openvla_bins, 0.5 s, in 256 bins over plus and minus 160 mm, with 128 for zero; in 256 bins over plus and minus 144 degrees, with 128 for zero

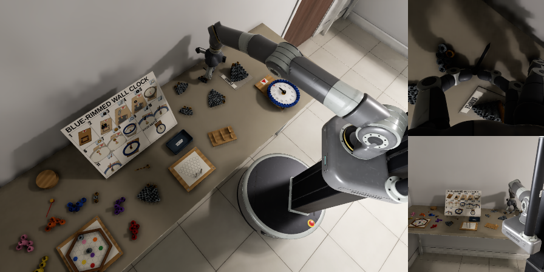R 42 -361 1332, -8 42 90, 37 -83 42, 9, tips 0 -20 158, 30 116 164, 0 13 160, -30 116 164. Base. Camera 1049, 8 -43 -90

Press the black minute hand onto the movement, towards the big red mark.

132 112 90 128 128 128 0 128 128 128 128 120 133 128 128 128 128 119 134 128 128 128
